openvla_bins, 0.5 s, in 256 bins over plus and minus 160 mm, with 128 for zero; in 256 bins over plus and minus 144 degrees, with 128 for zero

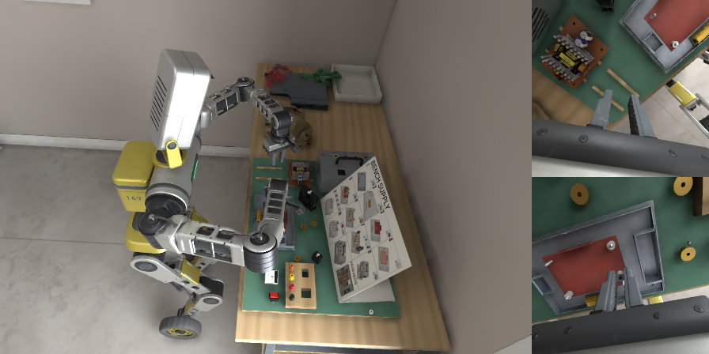R 28 172 1296, -5 64 76, -8 76 -65, 12. L 43 -65 1397, -6 64 76, -88 33 -34, 25. Base. Camera 1988, 5 -64 -76

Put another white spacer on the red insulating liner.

107 130 135 128 127 126 0 128 128 128 128 128 128 58 128 128 128
